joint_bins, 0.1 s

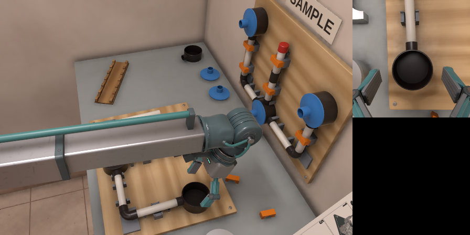R joints 2 87 265 265 -4 -113 -3, 937 -52 932, -44 -4 -90, -1 100 -4, 96. Torso joints 696. Base. Camera 751 -455 1662, 20 66 -72, 96 -28 1

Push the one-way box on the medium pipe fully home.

128 126 129 129 128 129 128 255 128 128 128 128
